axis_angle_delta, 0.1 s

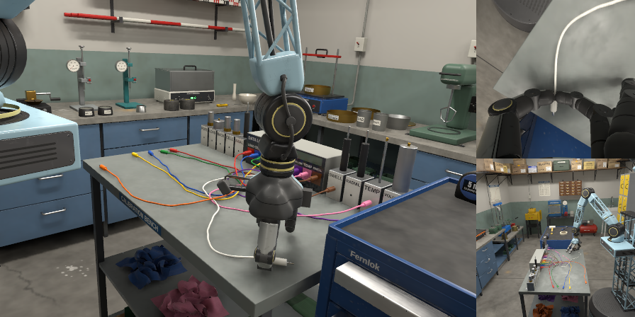R 405 -352 861, 2 2 -100, 88 47 2, 0, tips 0 -14 158, 30 120 161, 0 9 160, -30 121 160. Base. Camera -106 -686 1242, 74 61 -29, 65 -76 6

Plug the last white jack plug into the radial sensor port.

position: 0.0 0.0 1.4; thumb: 0.0 0.3 -0.2; index: 0.0 -0.7 0.6; middle: 0.0 -0.5 -0.3; ring: 0.0 -0.8 0.6
base: 0.0 0.0 0.0
